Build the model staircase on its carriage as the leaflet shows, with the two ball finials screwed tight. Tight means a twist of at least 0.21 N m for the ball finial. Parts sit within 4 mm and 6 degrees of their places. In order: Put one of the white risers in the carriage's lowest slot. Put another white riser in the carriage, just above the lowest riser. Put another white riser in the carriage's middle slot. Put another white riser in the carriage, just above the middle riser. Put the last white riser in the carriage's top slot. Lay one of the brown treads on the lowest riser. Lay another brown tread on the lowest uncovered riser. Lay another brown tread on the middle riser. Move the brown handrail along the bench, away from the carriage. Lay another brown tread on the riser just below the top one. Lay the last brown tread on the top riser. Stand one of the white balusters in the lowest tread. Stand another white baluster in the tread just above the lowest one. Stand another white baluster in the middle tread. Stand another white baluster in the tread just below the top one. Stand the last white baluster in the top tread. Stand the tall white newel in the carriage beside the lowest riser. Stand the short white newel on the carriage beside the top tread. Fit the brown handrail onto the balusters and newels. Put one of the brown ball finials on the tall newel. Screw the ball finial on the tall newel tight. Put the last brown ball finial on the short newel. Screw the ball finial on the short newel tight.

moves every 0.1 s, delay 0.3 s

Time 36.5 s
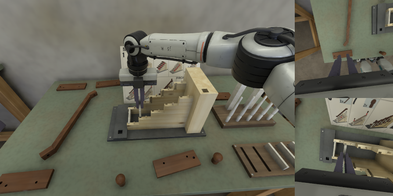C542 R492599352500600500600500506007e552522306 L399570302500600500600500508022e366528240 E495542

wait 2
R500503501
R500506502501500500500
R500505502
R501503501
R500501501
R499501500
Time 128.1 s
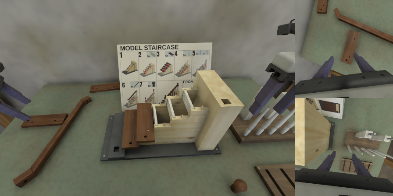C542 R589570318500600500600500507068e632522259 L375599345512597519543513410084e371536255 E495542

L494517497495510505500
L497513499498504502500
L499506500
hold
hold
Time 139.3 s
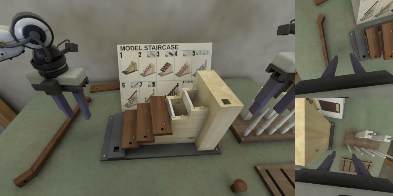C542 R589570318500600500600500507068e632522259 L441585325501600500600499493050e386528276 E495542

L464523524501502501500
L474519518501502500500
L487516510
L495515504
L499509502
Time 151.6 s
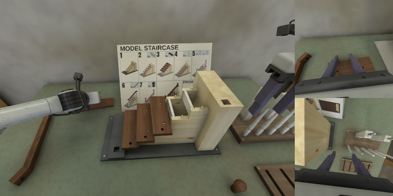C542 R589570318500600500600500507068e632522259 L430610376485564576598500520047e387549275 E495542

L497502489
L499502497
hold
hold
hold
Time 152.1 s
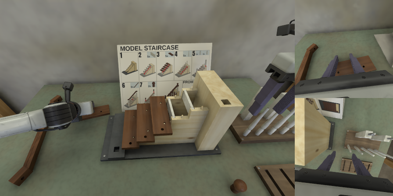C542 R589570318500600500600500507068e632522259 L427610364485564576598500520047e380548268 E495542

L500493500499501500500
L500484500498503501537
L499478500494510504500
L499479497489518507500
L498481495486523508500
L498485494485525509500
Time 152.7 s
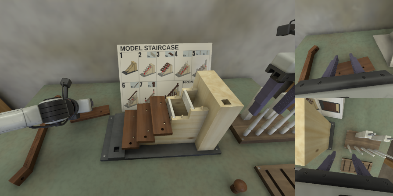C542 R589570318500600500600500507068e632522259 L427606363487566574599502516047e379547267 E495542

L498488493484526509500
L497491492484527509500
L496495491484527509500
L495500489484527509500e509488512
L494506488484527509500
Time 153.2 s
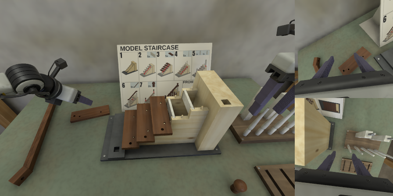C542 R589570318500600500600500507068e632522259 L426597360504583556594516470084e376535264 E495542

L492509488484526509500
L490513488484526510500
L489515488485527510500
L489516488485525509500
L490515490487521508500
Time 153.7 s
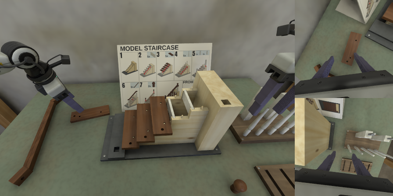C542 R589570318500600500600500507068e632522259 L422599354509597524564513424084e381530270 E495542

L493515493492514505500
L496515497496507503500
L498510499
hold
hold
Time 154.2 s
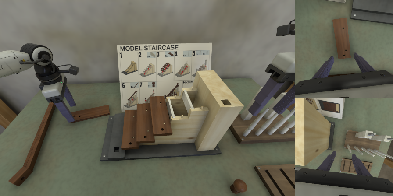C542 R589570318500600500600500507068e632522259 L417607349501600500530500405084e389531279 E495542

hold
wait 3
L500501500
L500503500
L500505500
L500505500
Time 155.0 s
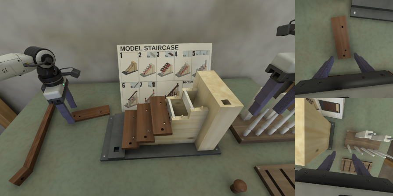C542 R589570318500600500600500507068e632522259 L417609349500600500530500405084e390532280 E495542

L500505500
L501505500
L501504500
L500504500501501500500
L500505500
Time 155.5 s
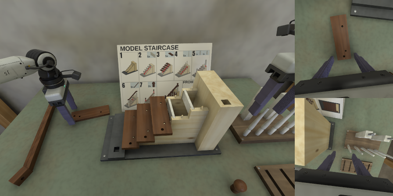C542 R589570318500600500600500507068e632522259 L417612349500600500530500405084e390533280 E495542

L500505499
L500504500
hold
L500500500
L500499500500500500460
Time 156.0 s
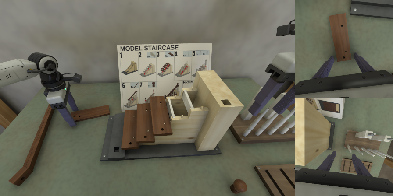C542 R589570318500600500600500507068e632522259 L417614349500600500529500404084e390534280 E495542

L500499500500500500460
L500500500500500500460
hold
L500500500500500500460
L500500500500500500490
L500500500500500500490
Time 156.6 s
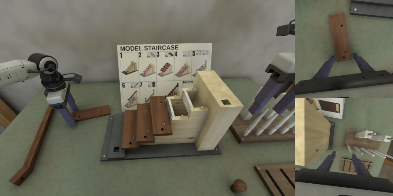C542 R589570318500600500600500507068e632522259 L417614349500600500529500404072e390535280 E495542

L500500500500500500490
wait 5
L500494500
L500488500
L500481500
L500477500
L500479500
